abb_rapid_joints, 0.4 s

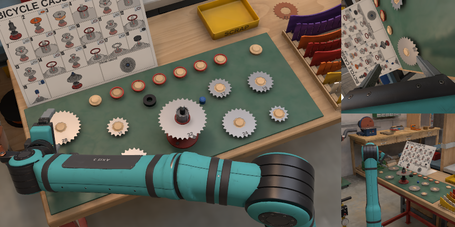R joints -65 11 98 -60 69 9, 538 590 87, 81 -17 -56, -55 12 -83, 96. Camera -157 408 1143, 53 -11 -84, -24 -97 -2
MoveAbsJ [-64.7,11.0,97.6,-59.5,68.9,9.0], vmax, fine, tool0;
g_MoveTo 95.7;

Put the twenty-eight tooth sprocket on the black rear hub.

MoveAbsJ [-65.3,12.1,100.4,-65.1,68.7,14.4], vmax, fine, tool0;
